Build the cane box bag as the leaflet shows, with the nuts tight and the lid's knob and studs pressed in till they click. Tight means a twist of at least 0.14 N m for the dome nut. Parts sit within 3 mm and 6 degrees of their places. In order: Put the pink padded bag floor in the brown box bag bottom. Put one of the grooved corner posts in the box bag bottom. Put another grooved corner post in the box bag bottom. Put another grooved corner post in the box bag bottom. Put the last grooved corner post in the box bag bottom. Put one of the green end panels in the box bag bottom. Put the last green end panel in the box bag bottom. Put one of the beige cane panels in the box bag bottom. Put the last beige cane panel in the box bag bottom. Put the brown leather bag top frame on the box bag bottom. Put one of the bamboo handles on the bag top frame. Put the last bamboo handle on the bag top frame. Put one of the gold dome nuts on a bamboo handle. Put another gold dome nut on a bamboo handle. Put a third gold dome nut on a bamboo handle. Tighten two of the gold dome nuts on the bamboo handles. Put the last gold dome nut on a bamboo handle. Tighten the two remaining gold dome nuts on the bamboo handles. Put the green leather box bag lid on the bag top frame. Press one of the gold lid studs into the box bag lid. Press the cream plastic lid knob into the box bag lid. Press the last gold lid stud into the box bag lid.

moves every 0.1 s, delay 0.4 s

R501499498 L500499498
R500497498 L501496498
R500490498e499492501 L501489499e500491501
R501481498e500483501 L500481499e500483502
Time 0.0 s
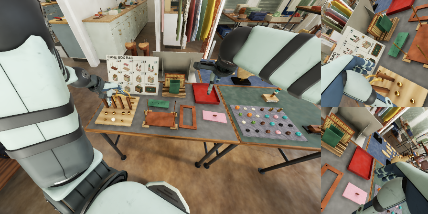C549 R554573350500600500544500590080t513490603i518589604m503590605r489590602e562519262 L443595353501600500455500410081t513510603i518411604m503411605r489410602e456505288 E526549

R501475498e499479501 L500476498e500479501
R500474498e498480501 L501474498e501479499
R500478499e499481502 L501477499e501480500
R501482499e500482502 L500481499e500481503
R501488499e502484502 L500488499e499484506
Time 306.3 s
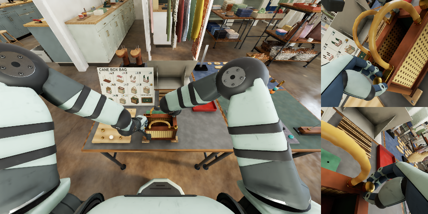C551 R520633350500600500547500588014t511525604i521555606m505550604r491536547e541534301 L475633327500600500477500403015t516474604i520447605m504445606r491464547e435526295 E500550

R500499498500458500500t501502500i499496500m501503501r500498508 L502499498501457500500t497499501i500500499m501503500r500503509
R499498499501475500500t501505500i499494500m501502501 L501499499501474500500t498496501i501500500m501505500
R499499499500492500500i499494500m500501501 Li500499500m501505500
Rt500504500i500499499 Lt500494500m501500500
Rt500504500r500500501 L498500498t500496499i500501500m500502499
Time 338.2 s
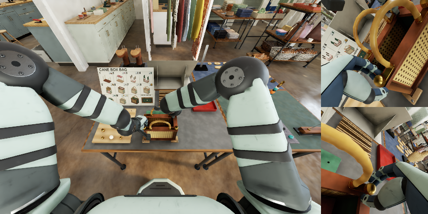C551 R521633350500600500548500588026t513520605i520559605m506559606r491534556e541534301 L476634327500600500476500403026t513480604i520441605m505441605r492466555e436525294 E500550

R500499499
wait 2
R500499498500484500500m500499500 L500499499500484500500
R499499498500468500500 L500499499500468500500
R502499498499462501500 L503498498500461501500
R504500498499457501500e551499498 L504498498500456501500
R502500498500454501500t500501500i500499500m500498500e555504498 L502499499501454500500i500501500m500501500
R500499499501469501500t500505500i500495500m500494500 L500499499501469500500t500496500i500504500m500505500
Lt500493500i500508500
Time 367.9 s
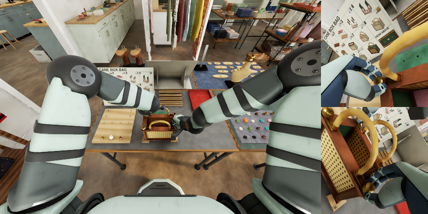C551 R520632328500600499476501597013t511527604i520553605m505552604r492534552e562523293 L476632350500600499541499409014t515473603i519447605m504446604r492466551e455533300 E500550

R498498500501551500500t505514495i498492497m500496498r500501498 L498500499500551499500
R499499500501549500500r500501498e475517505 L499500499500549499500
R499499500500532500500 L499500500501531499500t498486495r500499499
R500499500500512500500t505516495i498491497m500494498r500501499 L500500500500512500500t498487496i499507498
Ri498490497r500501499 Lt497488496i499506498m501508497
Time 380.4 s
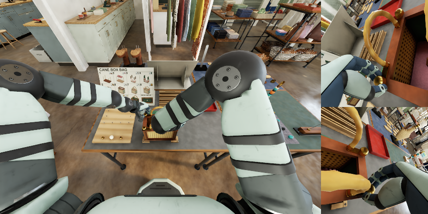C551 R521632328500600500563500578018t512524604i520555605m505555605r492535548e532528294 L476633350501600499452500413017t514474604i520445605m505445604r492466548e424534297 E500550

R500499499500459500500t501500500i500499500r500499506e533491491 L501499499501458500500t499501500i500498501m501499501r500500506
R499499499500460500500t501503501i500496500m500497501r500499508e530495494 L500499499500459500500i500502501m501503501r500500507
R499499500500459501500t501504499i500498499m500499500r500499506e522499498 L499500499499459500500
R500499500500463501500t501511497i499495498m500496498r500500501e516503501 L500500499500464500500t500499500i500499500m500501500
R500498500t502518494i499492498m500493497r500500497 Lt500491498i500502499m500503498
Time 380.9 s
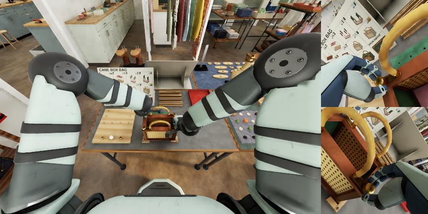C551 R520633328500600500481500598020t512523604i520556605m505555605r492535548e550522292 L476632350500600500535500406020t513476604i520445604m505443604r492466548e448531300 E500550

R499499500500501500500t501518494i499491498m500493497 L500500498500502500500t501484496i499506498m499506497r500500498
R498499499500521500500e488497500 L498499498500521500500t502482494i499508497m499509496
R498499499500535500500t501518494i498490497m500494498r500500498e484498501 L498499498500535500500t501485495i499507498
R498499499500540499500t502515495i498492497m500495498r500500498e478502503 L498499499500540500500i499507498m500509497r500500498
R499499499500541499500t503516495m500494498r500500498e472507506 L498499499500541500500t499485494i499508498m500509497r500500498
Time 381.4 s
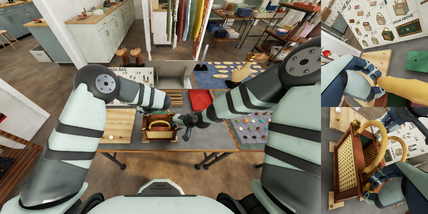C551 R520632327499600500434500575014t513526604i520554605m505552604r492534553e559521290 L476632350500600500578500438016t513474604i520445605m506444605r492466555e462539301 E500550

R499499500501541499500r500500498e471512511 L498499499500541500500t499484494r500500498
R499498500501542499500t503515495i499493498r500501498e469515512 L498499499500542499500i499507498r500500498
R499498500501546500500 L498499500500545499500
R499499500501550500500t503514495m500495498 L498500499500549499500t498484494r500500498e445509496
R499499500500552499500t504513496i499494498r500501499 L498500499500552499500
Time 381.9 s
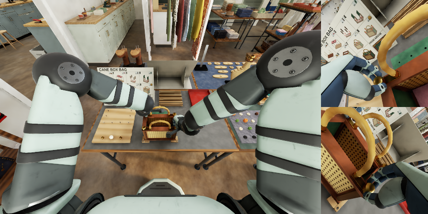C551 R520632328499600499493501600013t511527604i520553605m505552604r492534550e550521291 L476633350500600499523499403013t515472604i520447605m505446605r492466552e450532300 E500550

R499499500500545499500t503509498i499496499m500497499e478517505 L499499500501545500500t499490497i499505499m500506498
R500499499500524500500t501502500i500499500m500499500r500499500 L500499500501524500500t500498500i500501500m500502500r500500501
R500499499500498500500t500499500i500501500m500499500r500499501 L500499500500498500500t501500500i500499500m500499500
R501499499500473500500m500500499 L500499499500473500500t500501500
R501500498500456500500t501499500i500501500 L501500498500456500500i500499500
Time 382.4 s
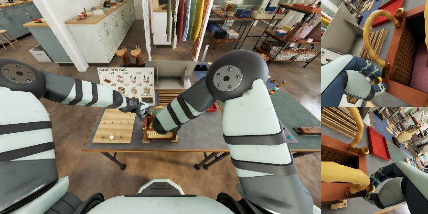C551 R521633328500600500573500568014t511526604i520553605m506553605r492535548e532528294 L476633350500600499440500420013t514472604i520447605m505445605r492466549e425533298 E500550

R501500498500451500500m500501500 L502499499500451500500t500500499i500499500m500499500e543493507
R502500499499451500500t500499500i500502500m500501500 L502499500500451500500t500501500
R502500499500454500500e543490498 L502499500501454500500
R502500499500458501500e535488492 L502499499501457501500
R500499499500460501500t501502500i500499500m500499500r500500507e532490492 L501499498500459500500t498501500m501501500r500500505
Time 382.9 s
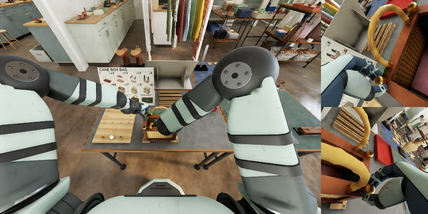C551 R521632328500600500545500589018t511524604i520554605m506555605r492534549e534527294 L476633350500600499470499405018t514475604i520444605m505444605r492466550e429532298 E500550

R499499499500460500500t501501500i500501500m500501500e529496494 L500499498500459500500i500501500m501502500
R499499500500459500500t502506499i500498500m500498500r500500505e521500498 L500500499500459500500t499495499i500502500m500502499
R500499500500464501500t502513497i499495499m500495499r500500499e515503501 L500500499500465500500t501488497i499505499m500505498r500500499
R500498501t502520493i499491498m499491497 Lt502481494i499508498m500508497
R499499500500503500500 L499500499500504500500i499508497
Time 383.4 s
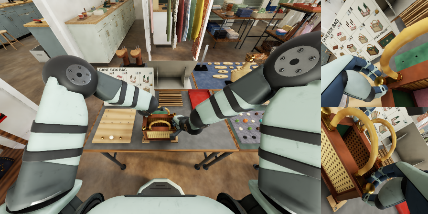C551 R520633328500600500466500594019t512523604i520556605m506556605r492534552e553521291 L476633350501600500550500414020t514476604i520444605m505444605r492466552e453533301 E500550

R498499499499523500500t501518493i499490497m499493497r500500498e488497500 L498499499500524500500i499509497m499510496r500500498
R497499498499536500500r500500498e484499501 L498499498500536500500m499510496r500500498
R498499499500541500500r500500498e477503504 L499499499500540500500r500500498
R498499500501541499500t504517494i498491497r500500498e471507507 L499499499500540500500t500484494m500508497r500500498
R498499500501541499500t504515495i498492498r500500498e471513511 L499499499500540499500
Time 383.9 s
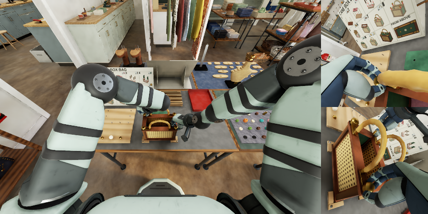C551 R520632328500600500439500579013t513528604i520554605m505553604r492534553e558520290 L476632350500600500573500432014t513472603i520446605m506445605r492466553e461538302 E500550

R498498501500544500500i498493498m501495498r500500498e468516511 L499500499500542499500r500500498
R499498501500547500500t504514495r500501498 L499500499500546500500
R499498501501550499500t503513496i499494498m500496499e460513502 L499500499499549500500
R499499500501552499500t503512496m500496499 L499500499499551500500r500499499
R499499500501546500500r500501499 L500500499500545500500
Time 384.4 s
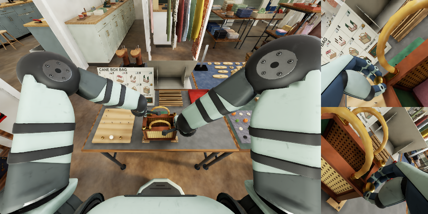C551 R520632328500600500510501600013t511527604i520554605m504552604r492534550e547523293 L476632350500600500506500400014t514472604i520447605m505446604r492466550e444531300 E500550

R500499500501525500500t504512497i499495499 L501500499501525499500
R500499499500508500500 L501500499500508500500r499499499
R500499499500502500500
hold
Rt504510497m500496498r500501499
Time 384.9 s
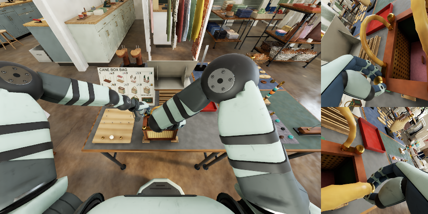C551 R521633328500600500581500559014t511527604i520554605m505553605r492535548e530530295 L476633350500600500430500429013t514472604i520446605m505446605r492465548e422535297 E500550

Rt504508498i499496499m500497499
Rt504507498 L502500498
Rt504506498m500497499 Lt499484495r500499499
Rr500500501
hold
Rt504509497i500495498m500496498
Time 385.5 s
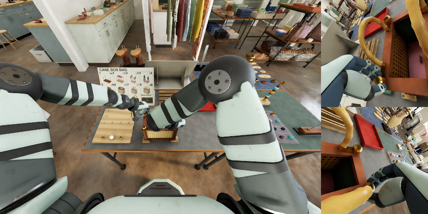C551 R520633328500600500582500557014t511527604i520554605m505554605r492536546e529531295 L476633350500600500428500430013t514472604i520447605m505446605r491465547e421535298 E500550

R501500499500500500500t505512497i499494498m500495498 Lt500485494i499506498
hold
hold
R500499500
Lt501485495m500507497
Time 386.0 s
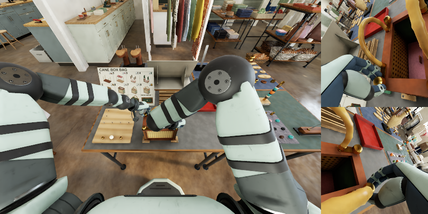C551 R520633328500600500582500557015t512526604i520554605m505553605r492537547e529531295 L476633350500600500428500430013t512473604i520447604m505446605r491464547e421535298 E500550

R500499500500499500500t501505498i500497499m500498499 L501500499500498500500t500493498i499503499m500504499
R500498500500496500500t500499500i501500500m500500499 L501500499500495500500t500500501i500499500m500500501
R500498500500483500500i500501500m500501500 L501500499500482500500t500501500m500499500
R501499500500465500500 L501500499500464500500i500499500
R502499499500454501500t501500500i499502500m500501500 L502499499500454500500t500500499i500499500m500499499
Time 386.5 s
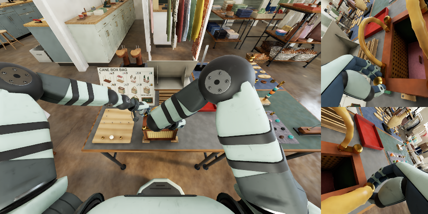C551 R520633328500600500582500557014t513526604i519554605m505553605r492537547e529531295 L476633350500600500428500430014t512473604i520447604m505446604r491464547e421535298 E500550

R502500498500451501500t500499500i500502500m500501500 L502498499500451501500t500501500i500499500m500499500
R502500498500453500500t500498500m500502500e543491501 L502498499500452501500t500501500m500499500
R502500499500457500500e538489495 L502498500501456500500
R501500499500459501500e534489492 L501499499501458500500
R499499499500459501500t500504500i501498500m500498500r500497508e532493493 L500499499500459500500t501499501i500500501r501503509
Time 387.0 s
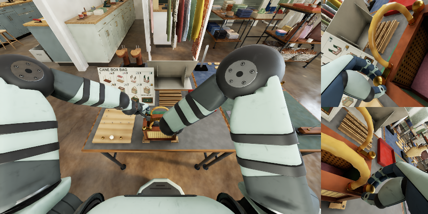C551 R521632328500600499538501592019t513524605i519556605m505555605r492537547e536526293 L476633349501600499477499403018t512475604i520445605m505444605r491464546e431532298 E500550

R499499499500459501500t500502500i501500500m500500501e527498496 L500500499500459500500t501499500i500499500m501500500
R500499500500459501500t500507498i500498499m500497499r500498506e519502500 L500500499500459500500t502492498i499503499m501504499r500502506
R500499501500471500500t500501500i500498500m500498500r500500503 L500500498500471500500t502484495i499508498m500508498r500499499
R500499501500491500500t500504499i500499500r500500501 L500499498500491501500t502481494i499509498m500510497r500500497
R499499499500512500500t500510497i499496499m500496498r500500499 L498499498500513500500t502484495
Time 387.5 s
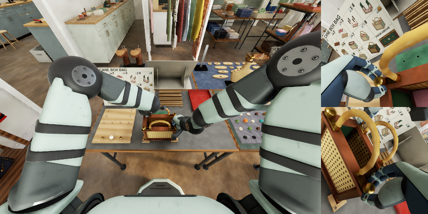C551 R520633328500600500460500592020t513524605i520556605m505556605r492534551e554520291 L476633350501600500555499417019t512475604i520444605m505443605r492466550e455534301 E500550

R498499497500529500500t501518494i499493498m500493497r500500497e484497500 L498499498500530500500i499509498m499511496r500500498
R497499498500539500500t502519494i499491498m500493497e482501502 L498499498500539500500r500500498
R498499499500541500500i499491498r500500498e476505505 L499499499500541500500t500485494r500500498
R498499500500541500500t505518494m499493498r500500498e471509508 L499499499500540499500t499487495i498507498m500509497r500500498
R498499501501541499500t505516494m499494498r500500498e471515513 L499500499500541499500t499488495i498506498m501508497r500499498
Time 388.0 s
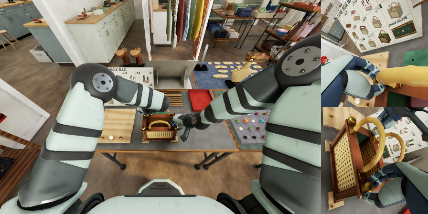C551 R520633327500600500444500583014t512527604i520555605m505553604r492534555e557520290 L476633349500600500570500428013t513471604i520446605m506444605r492466552e462538301 E500550

R498498501501544499500t505514495i498493498m500495498r500500498e466515509 L499500499500544499500t499489496i499505498m501507497
R498498501501548500500t505511497i499496499m500497499r500500498 L499500499499547500500t499490496i499504498
R498498501501551500500t505509497m500498499r500500498 L499500499499550500500t500487495i500505498r500499499
R498499500500553499500t504508498i499497499m500499500 L499500499500551500500t500488496m500507498
R498499500500537500500t502504499i500498499 L500500499501536499500t500495499i500502500m500503499
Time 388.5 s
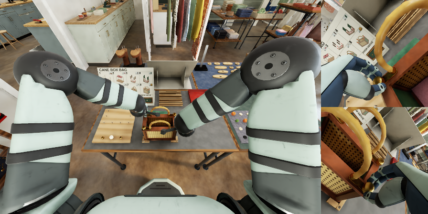C551 R521633328500600499516501599012t511527604i520554605m505552604r492534551e545523293 L476633350500600500499500400013t513471604i519447605m505445605r492466549e443531300 E500550

R499499500501511500500t499500500i500499500m500499500r500500501 L501499500500511499500t500501500i499500500m500501500r500501501
R501500500500484500500t500499500i500499500m500499499 L502499499499484500500i499499500m500499500e505499502
R501500499500462500500i500501500m500500499e519490499 L502500498500462501500t500501500
R501499498500453500500t501500500 L501499498500452501500i500499500m500499500
R502500498499452500500t501499500i500503500m500501500 L502498499501451501500t500501500i500499500m500499500
